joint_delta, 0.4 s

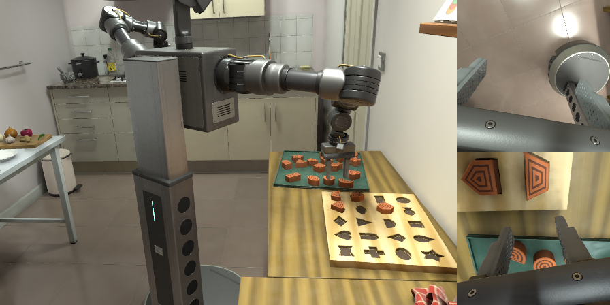R joints 87 89 -110 128 -72 -14 84, 279 -503 868, 0 0 -100, -67 74 0, 51. L joints -11 123 7 118 -68 25 129, 371 517 1097, 0 0 -100, 0 -100 0, 110. Torso joints 757. Base. Camera -939 -1059 1433, 71 62 -34, 65 -76 -5

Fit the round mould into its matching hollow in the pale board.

R522340464458524507579500 L503500499501499501500500 B500500500
